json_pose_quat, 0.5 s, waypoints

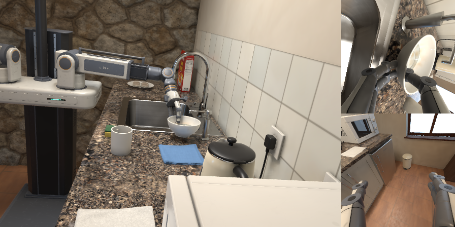R 653 -183 176, 79 36 -50, 40 -92 -3, 126, tips 0 -75 146, 12 74 147, -12 74 147. L 271 700 61, 66 21 -72, 69 21 69, 0, tips 0 8 145, 12 -7 146, -12 -7 146. Camera 1507 500 511, -94 13 -32, 9 99 11
{"right": {"position": [0.653, -0.183, 0.176], "rotation": [0.114, -0.849, -0.170, -0.487], "gripper": 0.126, "thumb": [0.000, -0.075, 0.146], "index": [0.012, 0.074, 0.147], "middle": [-0.012, 0.074, 0.147]}, "left": {"position": [0.271, 0.700, 0.061], "rotation": [0.218, 0.550, 0.748, 0.301], "gripper": 0.000, "thumb": [0.000, 0.008, 0.145], "index": [0.012, -0.007, 0.146], "middle": [-0.012, -0.007, 0.146]}}

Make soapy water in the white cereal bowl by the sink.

{"right": {"position": [0.653, -0.184, 0.176], "rotation": [0.115, -0.849, -0.169, -0.488]}, "left": {"position": [0.270, 0.705, 0.043], "rotation": [0.215, 0.550, 0.749, 0.300], "thumb": [0.000, -0.023, 0.122], "index": [0.012, 0.018, 0.132], "middle": [-0.012, 0.019, 0.131]}}
